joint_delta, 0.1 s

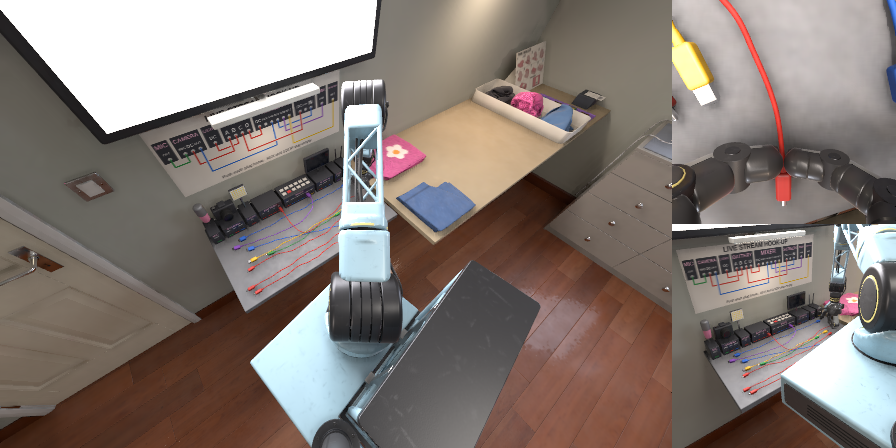R joints 48 66 -6 83 12 30 -25, 533 -589 4, 2 -1 -100, 81 -58 3, 0, tips 0 -13 157, 30 116 165, 0 10 159, -30 116 164. Torso joints 632. Base. Camera -10 151 994, 41 -42 -81, -72 -69 0

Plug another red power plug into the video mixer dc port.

R496504494491497513505499t500502499i500503497m500497499r500500500 B500500500
